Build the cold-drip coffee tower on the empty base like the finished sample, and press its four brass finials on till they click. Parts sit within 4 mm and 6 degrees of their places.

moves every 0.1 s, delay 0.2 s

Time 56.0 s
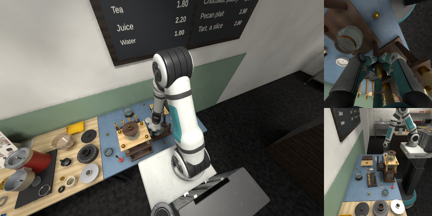C552 R485704348483598492411481459016t500484646i515494645m510513646r490513646l485495646e510546324 E475552

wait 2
Rt500512493i484505490m488487490r511486489l516505490
Rt500505498i494502497m495495497r504494497l506502497
Rt500499500i501500500m501500500r500500501l499500500
Rr500501500
Rm500500499
Rt500499500i500500499m500501500r500500499l500500499
Rt500497499i502499499m501502499r499502499l498499499
Rt500493500i507498500m504506500r496506499l493497500
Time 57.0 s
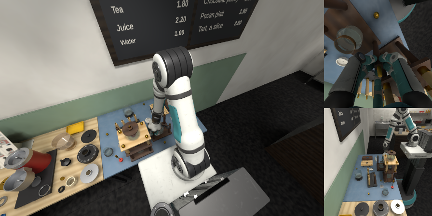C552 R485704348483598492411481459020t500482646i517494646m512515646r489515647l483495646e510546324 E475552

Rt500492500i510497501m504507500r495508500l490497501
Ri507498501m503505501r496506501l493498501
Ri503499501r498503501
hold
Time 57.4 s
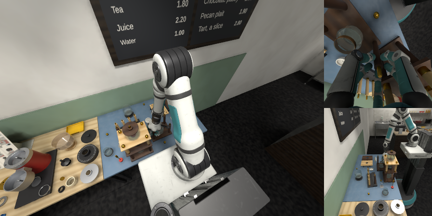C552 R485704348483598492411481459034t500475646i524492646m515520646r485520646l477492646e510546324 E475552

R502498500
R502492500
R502484499
R501475498
R501469499
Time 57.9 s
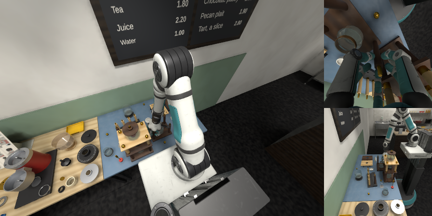C552 R485703348483598492411481459037t500474646i525491647m516521647r484522647l475492646e511545323 E475552

R502472504
R504480510500500499500
R508486521
R511490533501500499500
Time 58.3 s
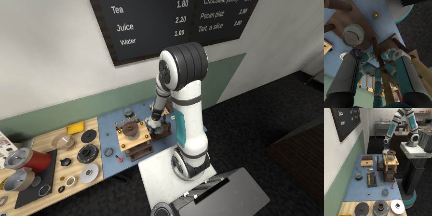C552 R485691349483598492411481459037t500474646i525491647m516521647r484522647l475492646e516539313 E475552

R512494538501500499500
R510497538501500498500
R502498532
R492498525501500499500
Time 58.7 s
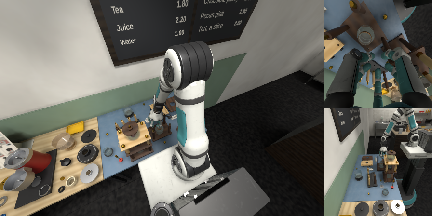C552 R489687361485599493410483459037t500474646i525491647m516521647r484522647l475492646e519539315 E475552

R480498518501500498500
R469497513501500498500
R459496507502500498500
R452496502502501498500
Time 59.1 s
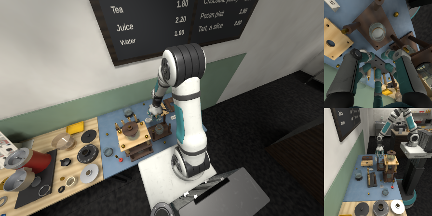C552 R486687373487599494410486459037t500474646i525491647m516521647r484522647l475492646e516543320 E475552

R448496498501501498500
R448496495501500498500
R448496493502500498500
R448496491502500498500
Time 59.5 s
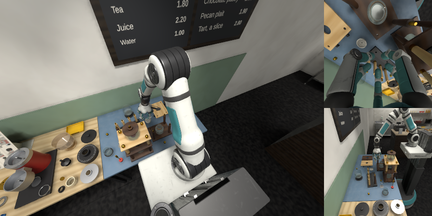C552 R466685375491600495409490460037t500474646i525491647m516521647r484522647l475492646e506545321 E475552

R449496489501500498500
R450496487501500498500
R451496485501500499500
R451497482501500499500
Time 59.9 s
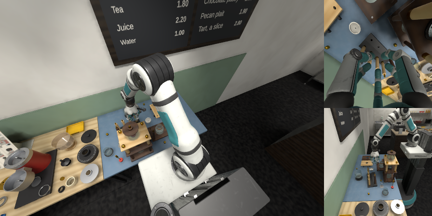C552 R443684371495600498409495459037t500474646i525491647m516521647r484522647l475492646e495550319 E475552

R454498477501500498500
R458500474
R467505478501500500500
R476509484501501500500
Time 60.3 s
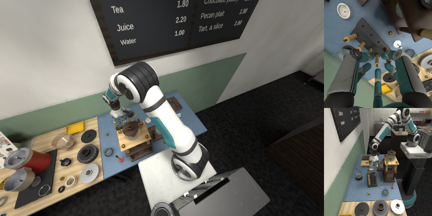C552 R421683363499600499409499459037t500474646i525491647m516521647r484522647l475492646e484555316 E475552

R487513490
R495514495500500500500
R500508499
hold
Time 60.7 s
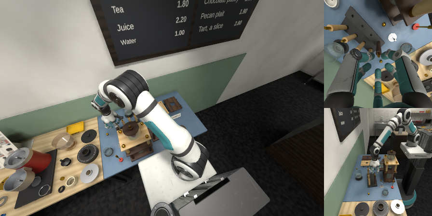C552 R410687356500600501408500460037t500474646i525491647m516521647r484522647l475492646e477560314 E475552

R502499500
hold
R501500499
R502507499
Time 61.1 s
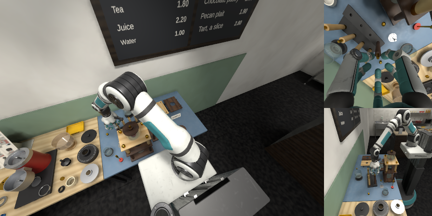C552 R409690356500600501408500460037t500474646i525491647m516521647r484522647l475492646e476561314 E475552

R502516500
R502523500
R502525500
R502522499
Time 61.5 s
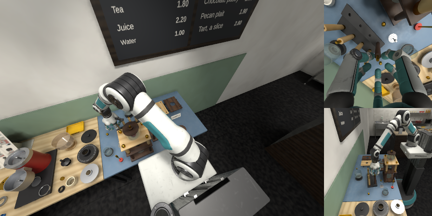C552 R409693356500600501408500460037t500474646i525491647m516521647r484522647l475492646e475563315 E475552

R502518499
R501511499
hold
hold
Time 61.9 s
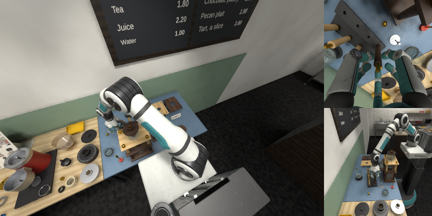C552 R410703356500600500408500460037t500474646i525491647m516521647r484522647l475492646e471568317 E475552

hold
R502499500t500502501i497501500m498497500r502497500l503501500
Rt500505501i494502500m496494500r504494500l506502500
Rt500509500i491503500m494492500r506492500l509503500
Rt500506500i495502500m497495500r503495500
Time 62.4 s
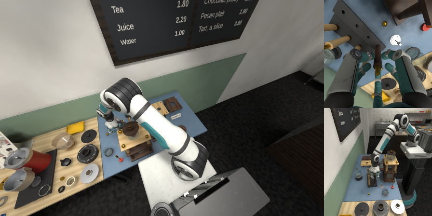C552 R409705356500600501408500460036t500474646i525492647m515521647r485521647l475492647e471569317 E475552

Rt500506500i495502500m496495500r504495500
Rt500501500i498501499m498498499r502498499l502501499
Rt500508496i489504494m492490494r507490494l511504494
Rt500513492i481506488m488483487r512483487l519506488
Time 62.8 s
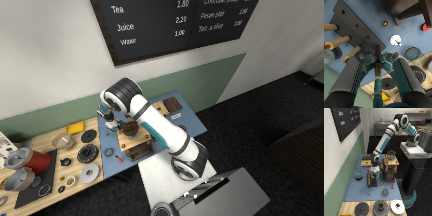C552 R410705356500600501408500460021t500482647i518494647m511515647r489515647l483494647e471569318 E475552

Rt500517489i477508484m485480483r515480483l523508484
hold
R501495499r514480484l523508484
R501487499t500516490i478507485m485480484
